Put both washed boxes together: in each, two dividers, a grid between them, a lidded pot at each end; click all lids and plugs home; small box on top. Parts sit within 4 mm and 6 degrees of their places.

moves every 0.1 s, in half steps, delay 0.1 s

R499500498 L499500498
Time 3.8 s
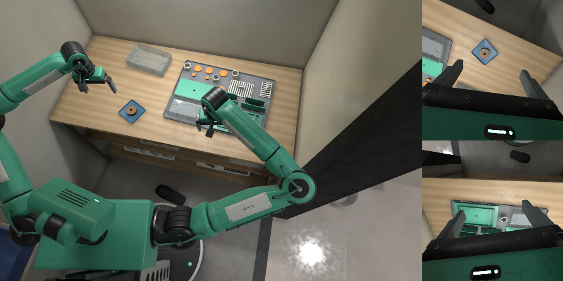C567 R504733364500600500400500502110e567694297 L385726405500600499400500501110e310685353

B501500494
B504500480
B507499462
B510499449
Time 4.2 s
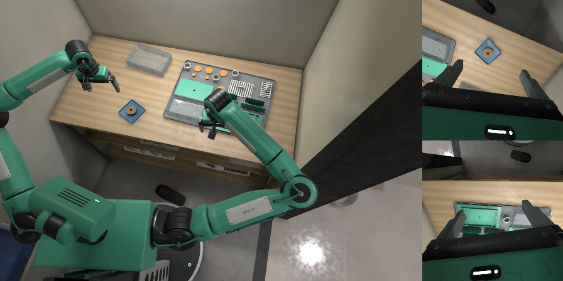C567 R508733361500600500400500506110e568694293 L391726407500600499400500505110e313685356

B511499441
B511499440
B510499447
B507499461
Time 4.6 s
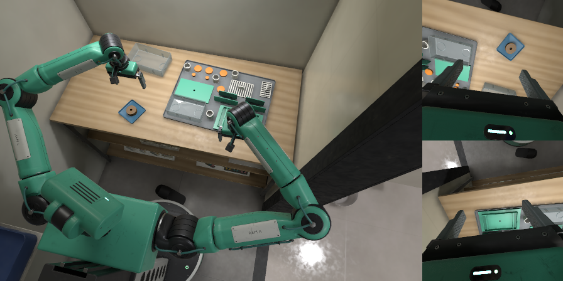C567 R528733346499600500403499525110e574694267 L422726414500600499403500524110e337685380

B504499480
hold
B500500498
B500500497
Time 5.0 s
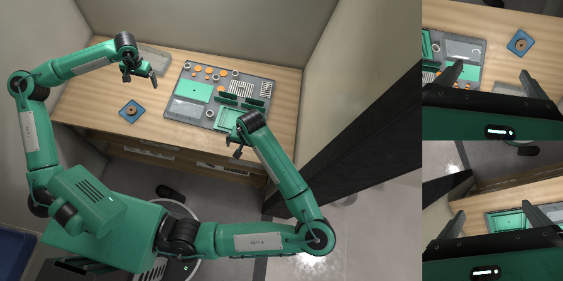C567 R532733343500600500404500528110e575694262 L428726415500600499404500528110e342685383

B501500495
B502500493
B502500492
B502500490
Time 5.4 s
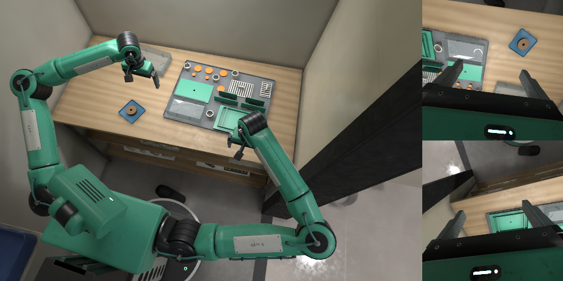C567 R534733341500600500405500530110e575694259 L431726415500600499404500530110e345685385

B502500489
B502500488
B502500486
B503500485
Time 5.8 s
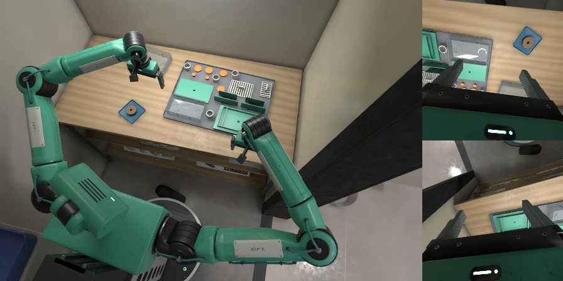C567 R537733338500600500406500534110e575694254 L437726415500600499406500533110e350685389

B503500484
B503500483
B503500483
B503499483
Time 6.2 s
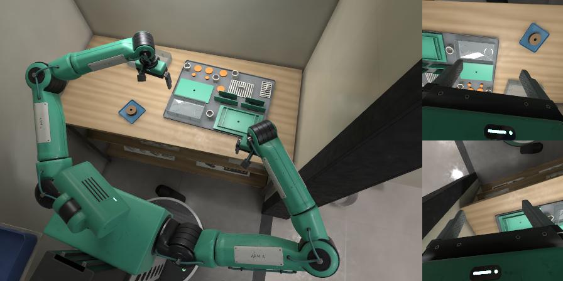C567 R540733333500600500407500538110e575694249 L445726415500600499407500537110e355685392

B503499483
B504500482
B504500482
B503500483
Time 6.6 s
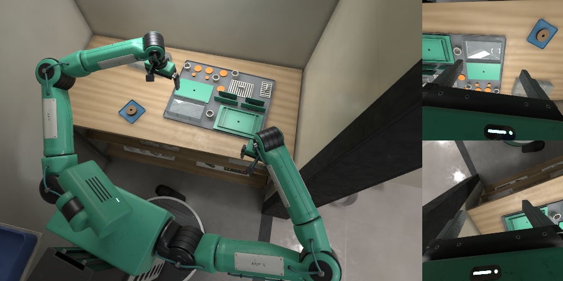C567 R545733327500600500410500543110e575694240 L454726414500600499410500543110e365685397

B503500484
B503500484
B503500484
B503500485
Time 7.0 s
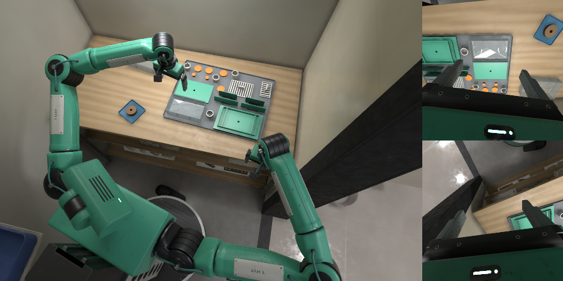C567 R549733322500600500412500548110e574694234 L462726414499600499412500547110e372685401

B502500487
B502499488
B502499489
B502500490
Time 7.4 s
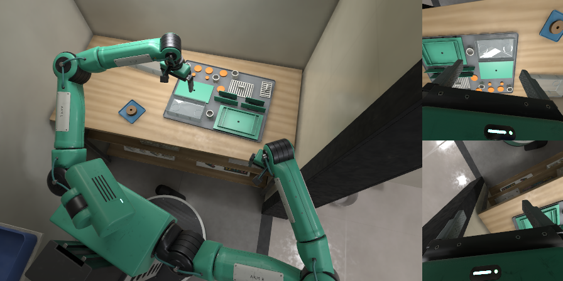C567 R552733318500600500414500551110e573694228 L469726412499600499414500550110e377685403

B502500492
B501500494
B501500496
B500500497
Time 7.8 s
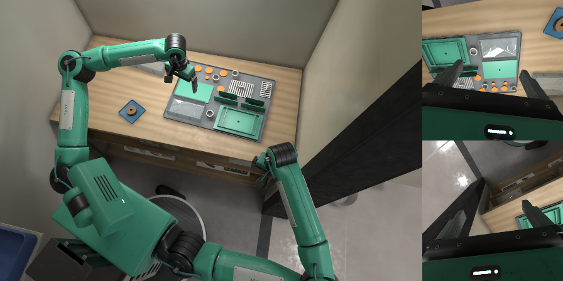C567 R553733316500600500415500552110e573694226 L472726412499600499415500552110e380685404

hold
hold
B501500499
B501500498
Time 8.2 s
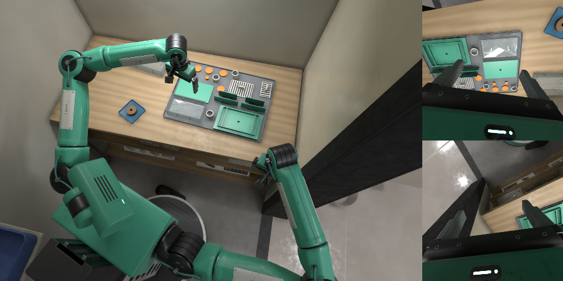C567 R553733315500600500415500553110e573694225 L472726412499600499415500552110e381685404

B501500498
B500500498
B500500497
B501500496
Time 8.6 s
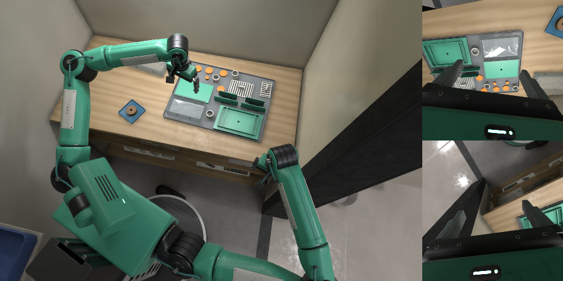C567 R554733315500600500415500553110e572694224 L473726412499600499415500553110e382685405

B501500495
B501500495
B501500495
B501500494
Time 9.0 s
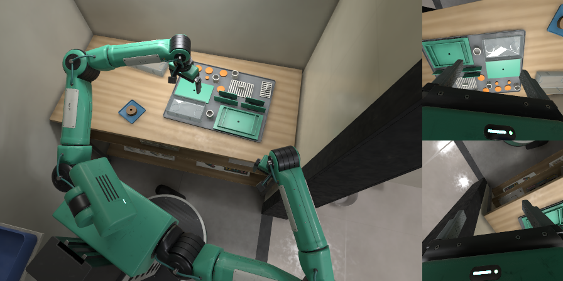C567 R554733313500600500416500554110e572694223 L476726411499600499416500554110e384685406

B501500494
B501500493
B501500493
B502500492
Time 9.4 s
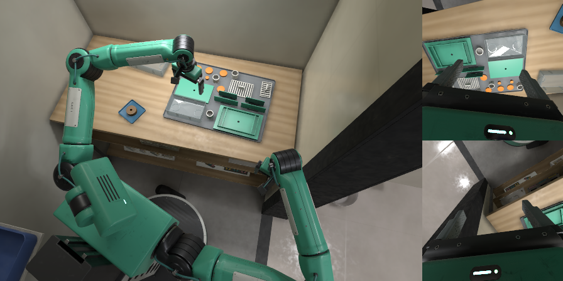C567 R556733311500600500417500556110e572694221 L479726410499600499417500556110e387685407

B502500492
B501500492
B501500492
L496500497 B502500492
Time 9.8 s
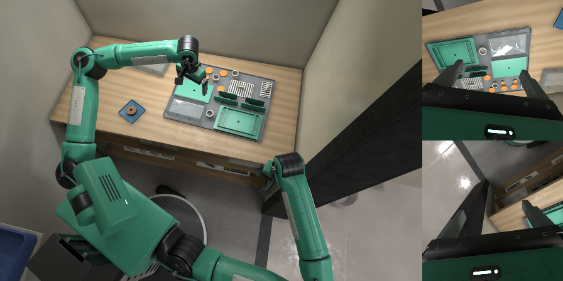C567 R557733308500600500419500558110e571694217 L483726409499600499418500558110e391685408

B502500491
B502500491
B502500491
B501500491
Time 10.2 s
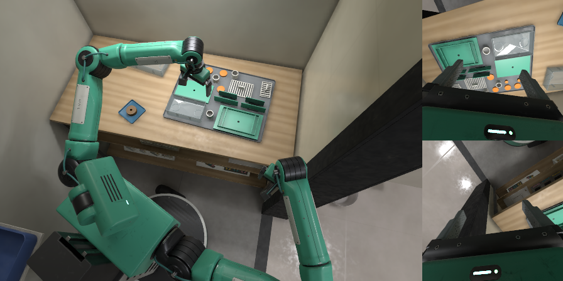C567 R559733305500600500420500560110e570694213 L487726408499600499420500560110e395685410

B501500491
B502499491
B502499491
B500500500
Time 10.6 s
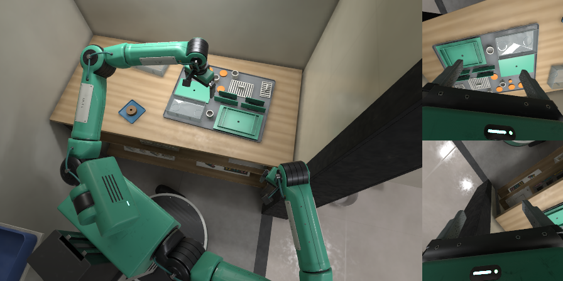C567 R560733301500600500422500563110e569694210 L491726407499600499422500562110e400685410

hold
hold
hold
hold
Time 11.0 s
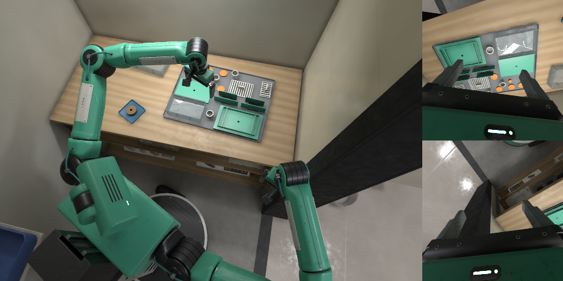C567 R560733302500600500422500562110e569694211 L490726407499600499421500562110e399685410

hold
hold
hold
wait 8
B500500502
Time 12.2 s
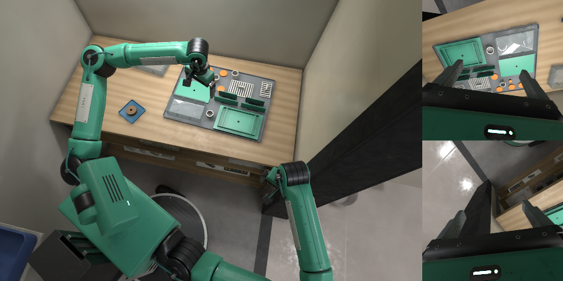C567 R560733302500600500422500562110e569694211 L490726407499600499421500562110e399685410

B499500505
B498500508
B498500508
B500500500
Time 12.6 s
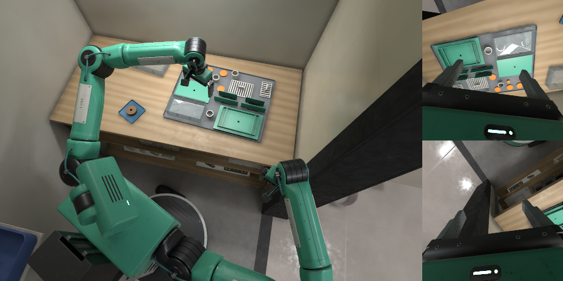C567 R559733304500600500421500561110e570694212 L488726408499600499420500560110e397685410

R495500498500492500500
R490502498500478500500
R484502499500468500500
R479500499500464500500
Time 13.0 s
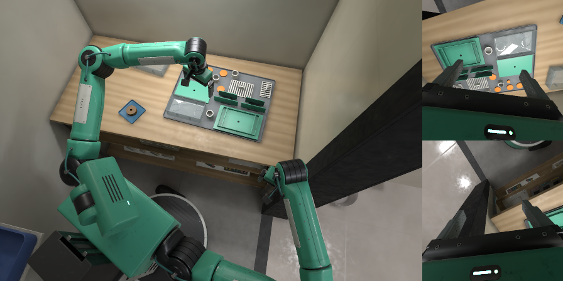C567 R557733304500600500413500549110e570694213 L488726408499600499420500560110e397685410

R479500499500462500500
R479500499500462500500
R482500500500464500500e499494503
R482500500500468500500
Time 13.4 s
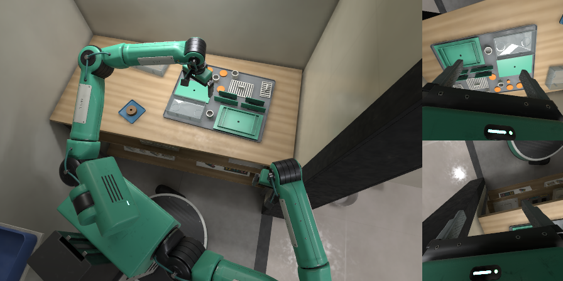C567 R554733304500600500403500523110e570694213 L488726408499600499420500560110e397685410

R486500498500476500500
R490500498500484500500
R495502498500490500500
hold
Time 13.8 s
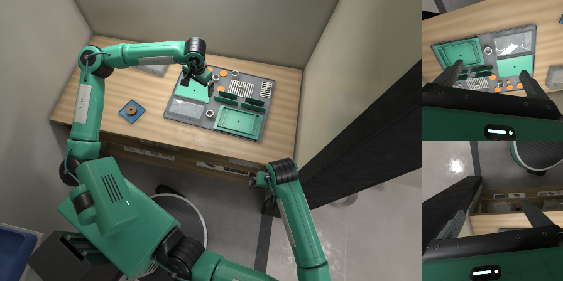C567 R552733304500600500401500510110e570694214 L488726408499600499420500560110e397685410

R497500499
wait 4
R496500497
hold
hold
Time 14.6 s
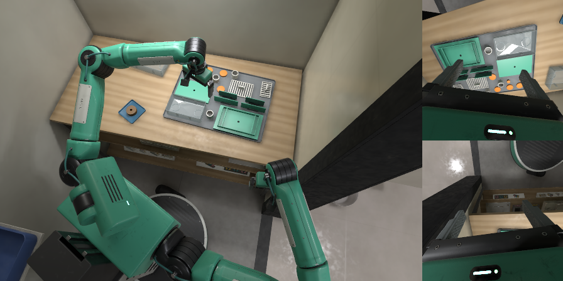C567 R551733304500600500400500509110e570694214 L488726408499600499420500560110e397685410

hold
B500500499
B501499498
B502498496
B503497494
B503496493
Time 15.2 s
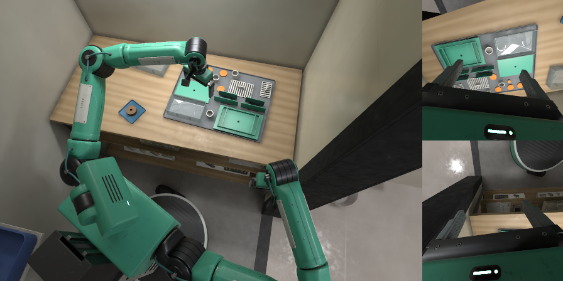C567 R552733303500600500400500510110e570694213 L489726407499600499421500561110e398685410

B504495492
B504494490
B505493488
B505492487
